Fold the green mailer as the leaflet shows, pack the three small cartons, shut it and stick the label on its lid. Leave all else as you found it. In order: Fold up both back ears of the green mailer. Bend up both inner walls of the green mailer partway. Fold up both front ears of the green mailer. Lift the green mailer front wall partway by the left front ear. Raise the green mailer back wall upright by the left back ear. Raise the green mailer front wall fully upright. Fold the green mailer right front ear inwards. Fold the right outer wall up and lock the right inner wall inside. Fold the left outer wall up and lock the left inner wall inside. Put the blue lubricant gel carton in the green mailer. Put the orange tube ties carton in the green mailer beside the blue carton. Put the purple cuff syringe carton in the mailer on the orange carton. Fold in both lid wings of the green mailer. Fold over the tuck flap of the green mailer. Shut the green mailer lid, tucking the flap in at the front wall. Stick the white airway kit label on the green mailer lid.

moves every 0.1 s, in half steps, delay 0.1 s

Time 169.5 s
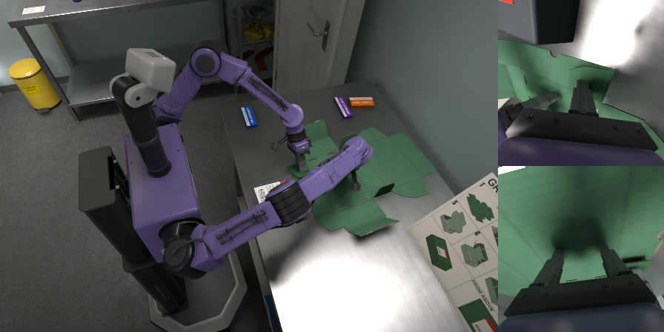C553 R571745422491596525406500465069e519671352 L542742428523590463471542586000e464644462

L504508501
L504508501
L503504503
L502488509505500503500
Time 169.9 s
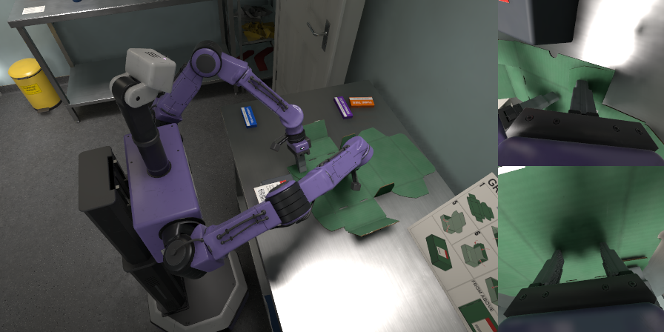C553 R571745422491596525406500465069e519671352 L542743428523590463471542586000e464645462

L498468516513498505500
L493448531524498510500
L486440550534498514500
L479448573540496515500
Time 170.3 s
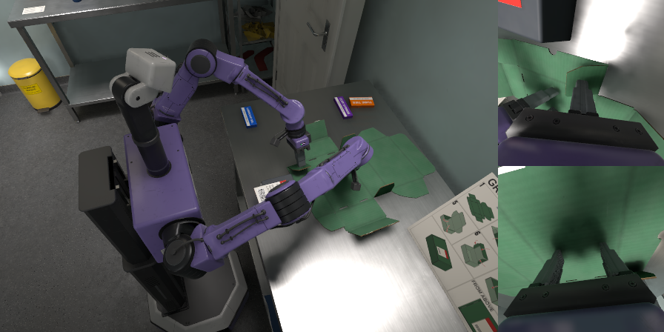C553 R571745422491596525406500465069e519671352 L541736432520594472469533589000e461641458

L469464583540496515500
L449482554530496513500
L429494513521498509500
L418502481515498507500
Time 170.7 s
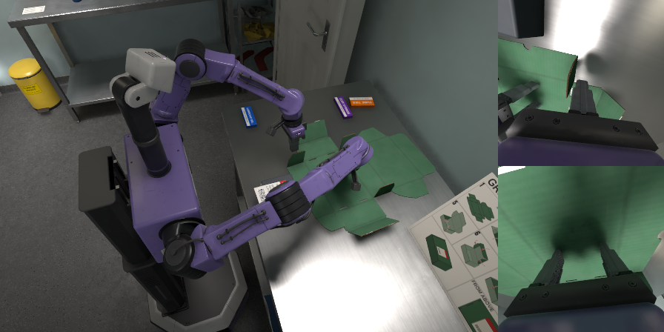C553 R571745422491596525406500465069e519671352 L533730443512599494465510593000e455636448

L423506470515498507500e445476461
L456520457511500507500e479492477
L491532449507500506500e512506492
L509530459503500503500e525510500
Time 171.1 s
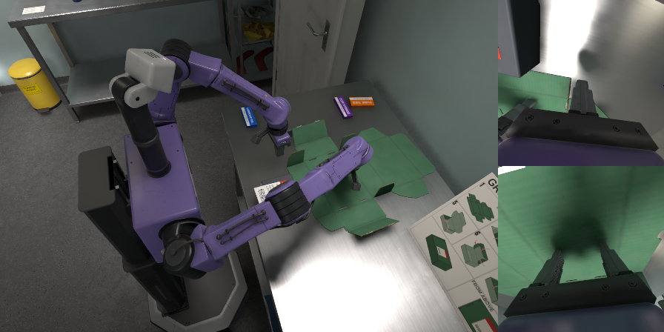C553 R571745422491596525406500465069e519671352 L521731437509600502465501594000e446631441

L511516480
hold
hold
hold
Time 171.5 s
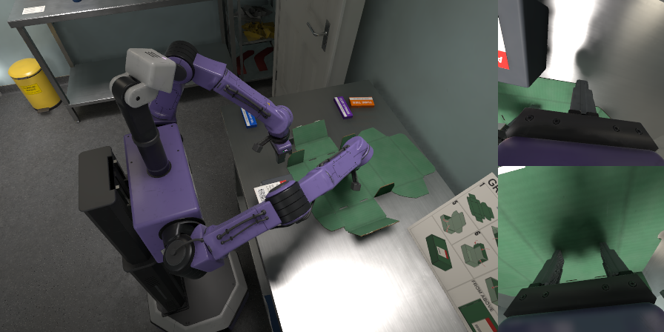C553 R571745422491596525406500465069e519671352 L522734433509600503464500593000e449632441

hold
L506504501
L510504502
hold
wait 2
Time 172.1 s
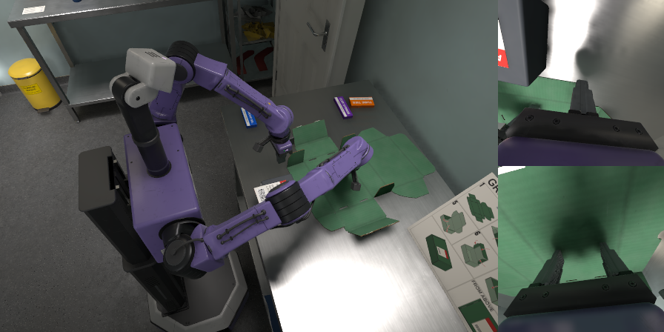C553 R571745422491596525406500465069e519671352 L522734433509600503464500593000e449633441

L509512504
L512520509
L514520509
L515514507
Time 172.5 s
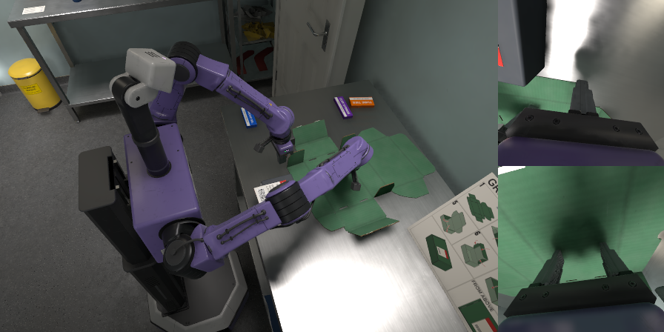C553 R571745422491596525406500465069e519671352 L523736434509600503464500593000e450633442

L517504506
L519494506500500502500
L521484507
L523478509499500504500
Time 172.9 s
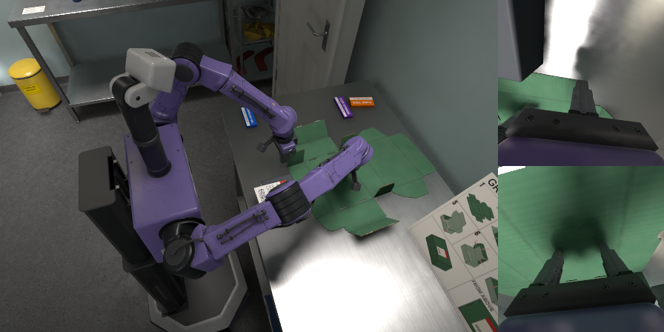C553 R571745422491596525406500465069e519671352 L526736435508600503465500593000e453634442

L528472511
L536470514499500504500
L547470517497500503500
L557474521497500503500
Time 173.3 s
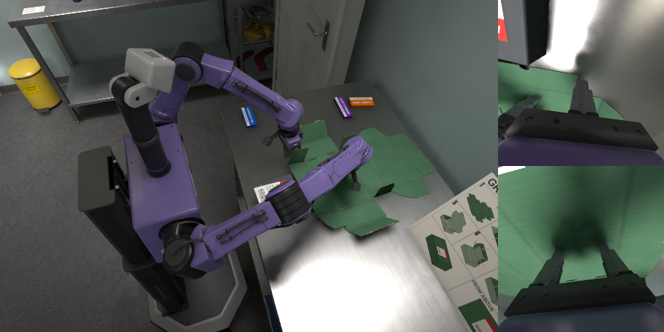C553 R571745422491596525406500465069e519671352 L530730437506600502465500594000e454635444

L565482523499500504500
L566490525499500504500
L566500525499500504500
L562508524499500504500
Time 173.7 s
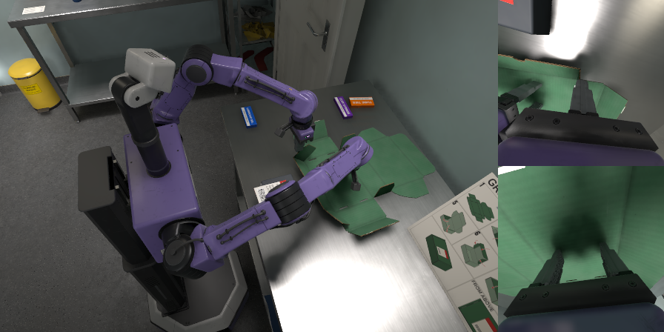C553 R571745422491596525406500465069e519671352 L540725441503600501465500594000e460639447

L557516521499500504500
L549520517
L540520513
L527518508
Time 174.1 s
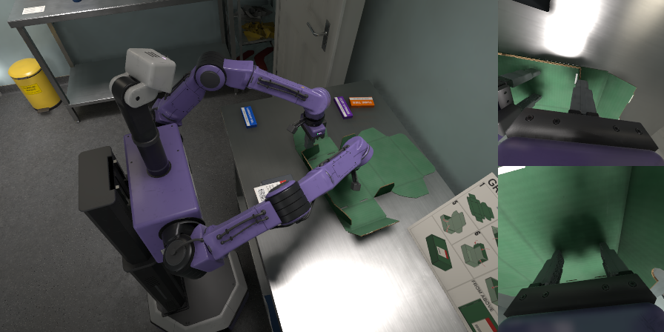C553 R571745422491596525406500465069e519671352 L548727444501600501465500594000e468646449

L500504498502500490500
L474486488507500477500
L449466480511500468500
L449454480514500464500
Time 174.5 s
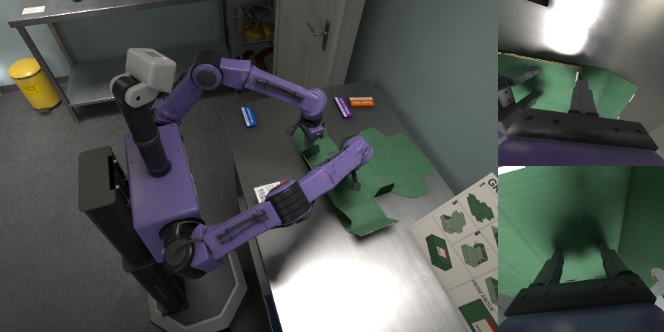C553 R571745422491596525406500465069e519671352 L547726443510599503465500594000e466644448

L500460500514500466500
L564472525513500470500
L611484544511500472500
L625488547511500472500
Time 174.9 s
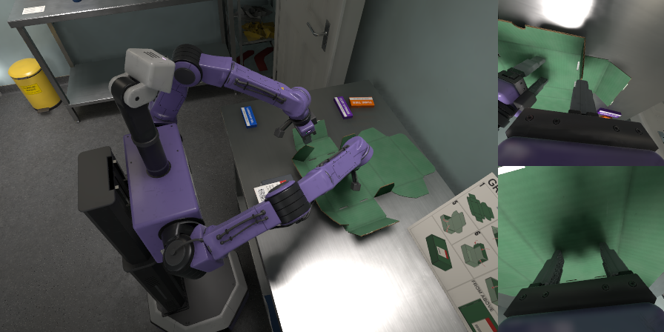C553 R571745422491596525406500465069e519671352 L549718444531594512465500594000e453635441

L625494547511500472500
L625500547510500474500
L623512547510500476500
L621522546509500477500
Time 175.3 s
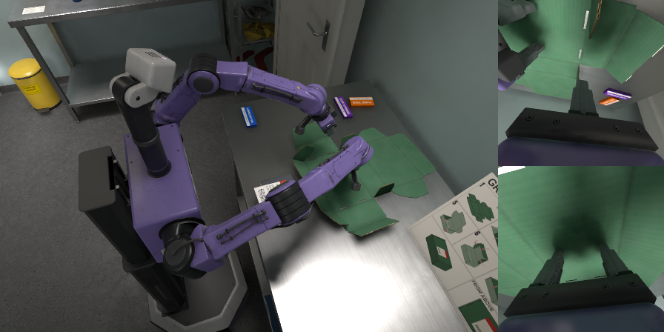C553 R571745422491596525406500465069e519671352 L570717453546587517465500594000e464642441

L619532544507500479500
L619536544507500479500
L619538544507500479500
L611536542506500481500
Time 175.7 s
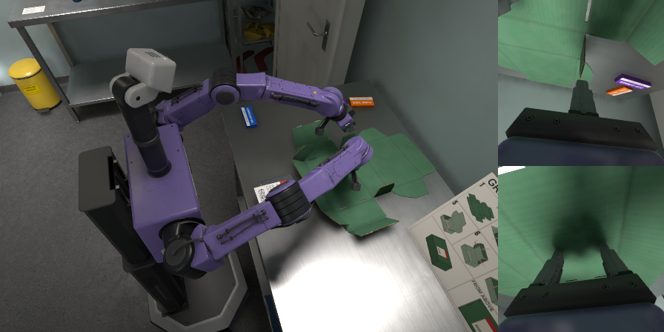C553 R571745422491596525406500465069e519671352 L591721461557579521465500594000e477657444

L578526528505500487500
hold
L513506505
hold
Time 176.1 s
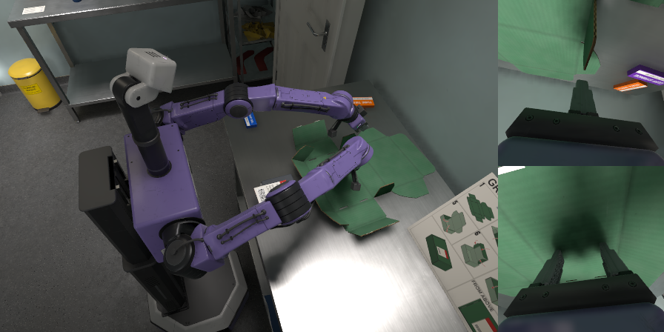C553 R571745422491596525406500465069e519671351 L603725465563574523465500594000e486673447

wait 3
L504506501
hold
hold
L506506501
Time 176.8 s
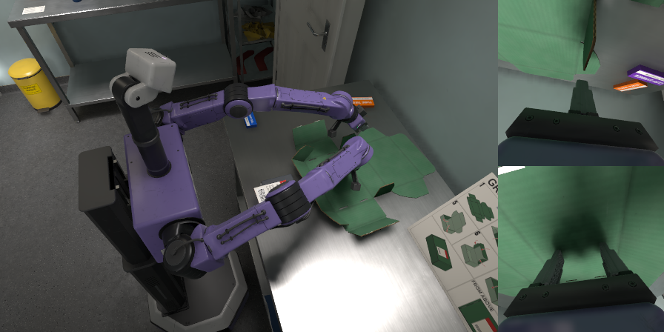C553 R571745422491596525406500465069e519671352 L603725465563574523465500594000e486673447

hold
hold
hold
L503528497499500504500
L501548494498500508500
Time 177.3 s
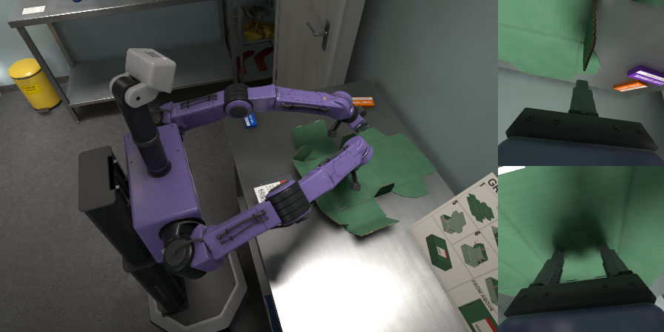C553 R571745422491596525406500465069e519671352 L603725465563574523465500594000e486674447

L499554494
L499540496
L493522496497500503500
L485508494497500505500
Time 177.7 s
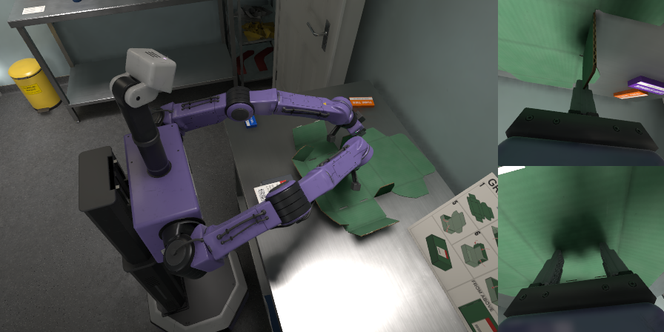C553 R571745422491596525406500465069e519671352 L602733464561576523465500594000e487677447

L479500491496500509500
L474496488497500512500
L469492485495500513500
L463488483494500515500
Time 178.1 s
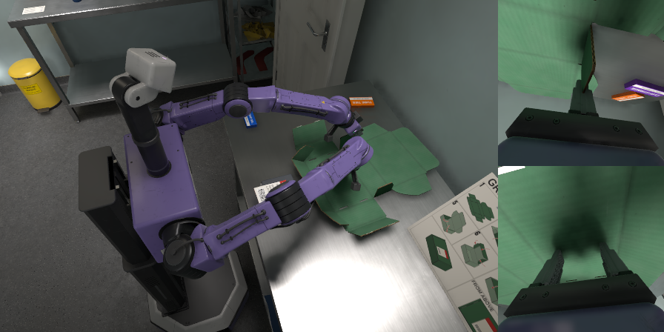C553 R571745422491596525406500465069e519671352 L599731463558579521465500594000e486672447

R500528500 L457486482494500517500
L455488482494500519500
L455492482493500521500
L453496479493500521500
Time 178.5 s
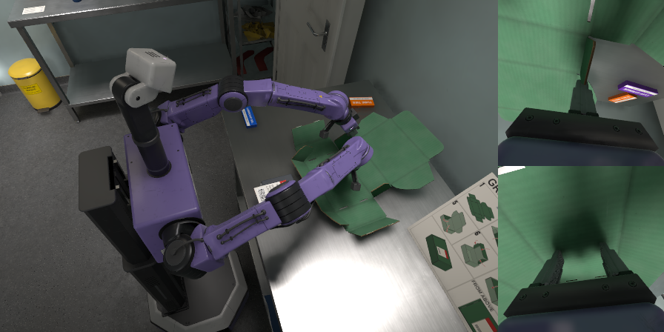C553 R571745422491596525407500464069e519671351 L592727460551584519464500593000e482664446

L453502479493500521500
L454510477493500521500
L457516480494500519500
L461520483494502519500
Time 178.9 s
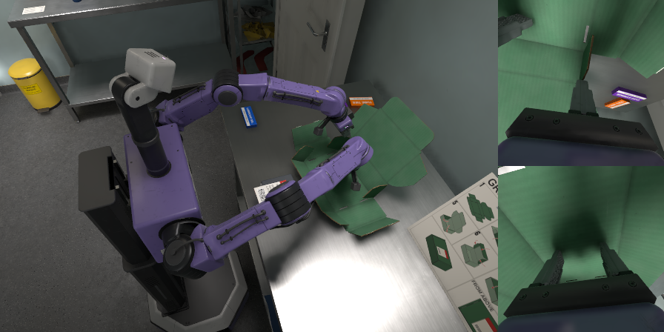C553 R571745422491596525407500464069e519671352 L583725456542589516464500593000e479659446

L466524486494500515500
L474526490495500513500
L487526495
L500528500
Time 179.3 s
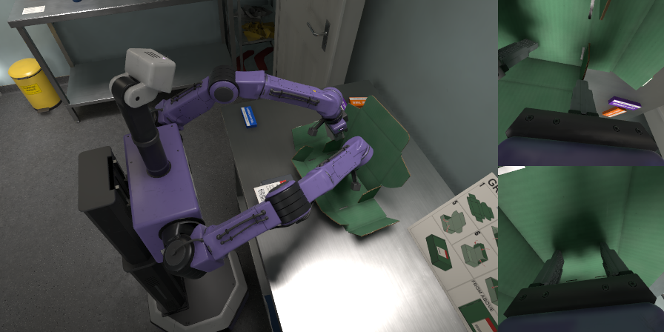C553 R571745422491596525407500464069e519671352 L576727454534593513464500593000e477656446

hold
hold
hold
R502518502
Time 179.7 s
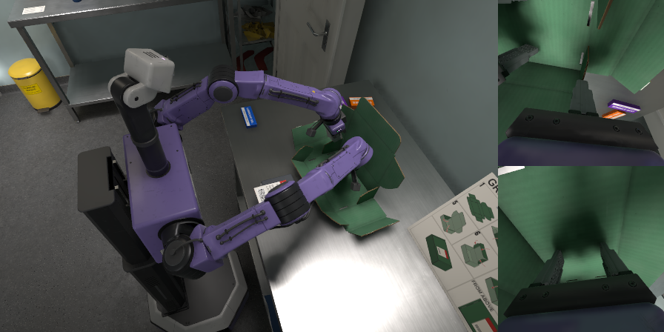C553 R571745422491596525406501465069e519671352 L575727453533594512465500593000e477656446

R502502500
R501462496498500500500
R503418488498500498500
R505392462496502489500
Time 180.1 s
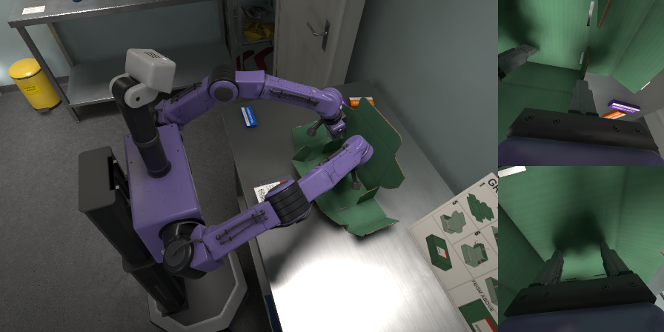C553 R571741421491597524406500465070e518670351 L575727453532594512464500593000e477656446

R503400433492502480500 L508524502
R503416408488502473500
R501428398487502468500
R498446401490504465500
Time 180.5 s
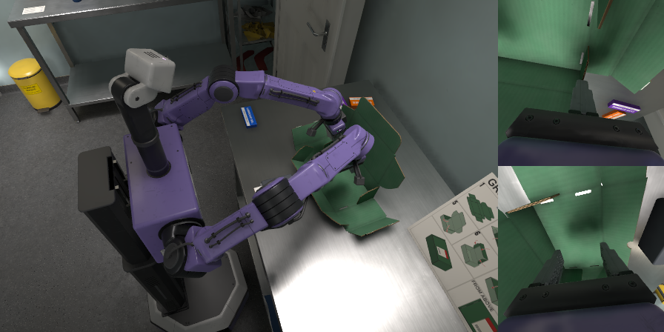C553 R570722408505598520407512465070e511654342 L575727453532594512464500593000e477656446

R494466410494504462500
R490490428499504459500
R489506442504504458500
R488518454506504456500
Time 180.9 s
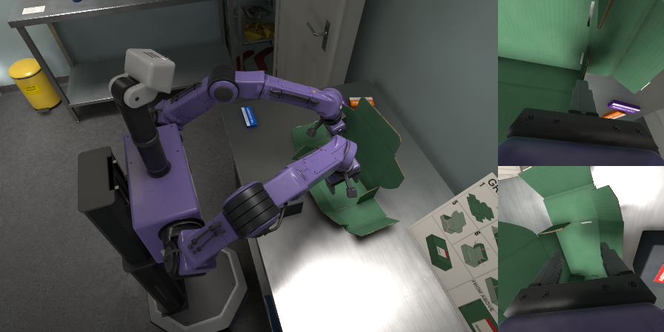C553 R568716392530594517412535468070e497639329 L575727453532594512464500593000e477656446

R487520460505502458500
R491516475504502472500
hold
hold
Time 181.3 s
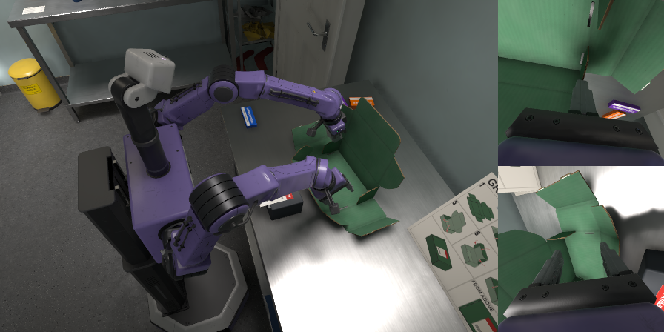C553 R565718385552583520422555471070e482631328 L575727453532594512464500593000e477656446

hold
hold
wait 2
R507506504
R511508505
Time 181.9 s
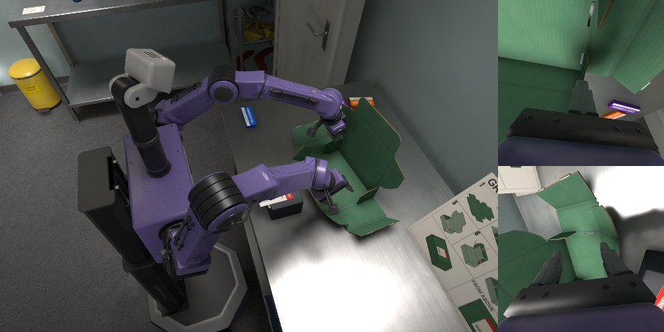C553 R565718385552583520422555471070e482630329 L575727453532594512464500593000e477656446

R511508507
hold
hold
hold
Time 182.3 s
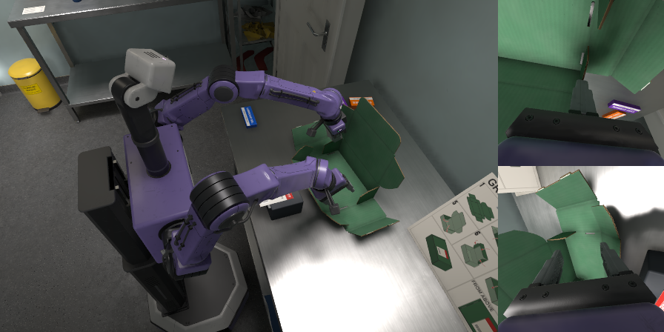C553 R565719386551583520422555471070e482631329 L575727453532594512464500593000e477656446

R507514504500500500460
R509524506500500498500
R513526507500500500500
R520522511497500503500
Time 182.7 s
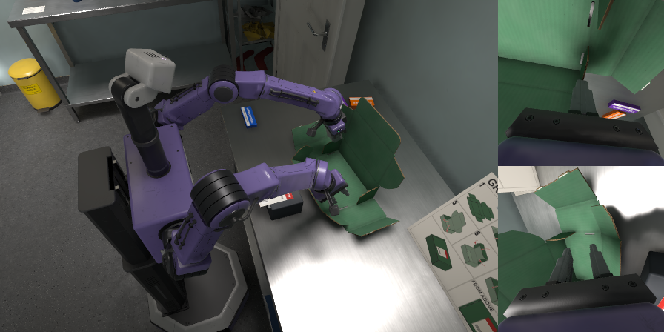C553 R566721386552583520422556471030e483631330 L575727453532594512464500593000e477656446

R536516514494500515500
R549512519490500526500
R557512521489500532500
R557516521488500534500
